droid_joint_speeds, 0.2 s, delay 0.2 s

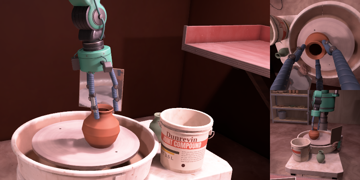R joints -42 39 35 87 -19 10 -113, 566 462 121, 16 7 -98, -10 -99 -9, 72. Torso joints 147. Camera 881 -646 551, -18 94 -30, 97 21 7

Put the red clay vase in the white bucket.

[-0.01, -0.21, -0.01, 0.12, -0.05, 0.06, 0.05, 0.52, 0.000]
